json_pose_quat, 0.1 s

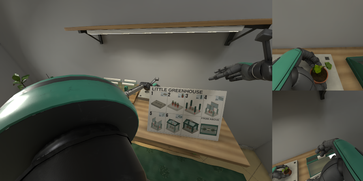R 588 227 368, -12 73 -67, 99 15 -1, 66, tips 15 6 124, 24 87 126, 6 87 125, -10 40 66, -22 39 60. L 586 552 62, 53 -43 -73, -63 -78 1, 39, tips 15 -20 124, 24 -73 125, 6 -74 125, -10 -43 56, -22 -42 51. Base. Head 60 35. Camera 64 76 587, 39 70 -60, 86 -51 -4
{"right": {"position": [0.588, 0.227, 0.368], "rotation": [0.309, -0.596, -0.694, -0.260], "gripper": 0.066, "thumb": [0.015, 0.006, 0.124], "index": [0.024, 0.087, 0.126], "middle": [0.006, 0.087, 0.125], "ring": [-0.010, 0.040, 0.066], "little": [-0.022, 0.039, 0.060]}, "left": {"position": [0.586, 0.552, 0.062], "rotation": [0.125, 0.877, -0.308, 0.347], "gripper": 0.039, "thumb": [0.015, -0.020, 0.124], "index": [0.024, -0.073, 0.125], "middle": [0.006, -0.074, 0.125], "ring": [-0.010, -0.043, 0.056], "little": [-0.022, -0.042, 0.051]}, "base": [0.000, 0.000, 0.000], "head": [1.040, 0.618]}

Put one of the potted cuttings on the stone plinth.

{"right": {"position": [0.588, 0.227, 0.369], "index": [0.023, 0.088, 0.126], "ring": [-0.010, 0.041, 0.066], "little": [-0.021, 0.039, 0.060]}, "left": {"position": [0.585, 0.551, 0.054], "rotation": [0.124, 0.877, -0.308, 0.347], "gripper": 0.024, "thumb": [0.016, -0.031, 0.122], "index": [0.023, -0.068, 0.124], "middle": [0.006, -0.067, 0.123], "little": [-0.021, -0.042, 0.051]}, "head": [1.039, 0.618]}
